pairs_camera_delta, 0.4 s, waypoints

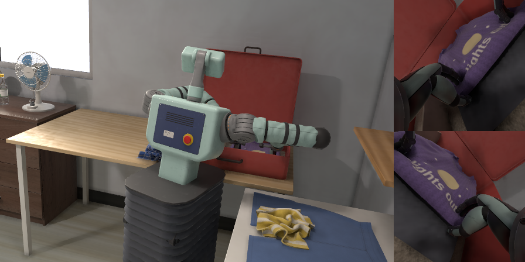R 394 158 1897, -6 92 39, 25 -37 90, 36, tips 13 15 105, 18 64 105, 3 64 105. L 209 128 1943, -5 92 39, -42 34 -84, 37, tips 12 -15 105, 17 -64 105, 3 -65 105. Base. Camera 748, 8 -95 -31

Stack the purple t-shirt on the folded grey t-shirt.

R: position x=+1 y=+5 z=+1 rotation rx=-0.6 ry=-0.1 rz=+0.2 grip=-8 thumb thumb_x=+0 thumb_y=+4 thumb_z=+0 index index_x=+0 index_y=-3 index_z=+0 middle middle_x=+0 middle_y=-3 middle_z=+1 | L: position x=-1 y=+4 z=+0 rotation rx=-0.5 ry=-0.1 rz=+0.2 grip=-4 thumb thumb_x=+0 thumb_y=-1 thumb_z=+0 index index_x=+0 index_y=+0 index_z=+1 middle middle_x=+0 middle_y=+0 middle_z=+1 | base forward=+0 left=+0 turn_left=+0.0
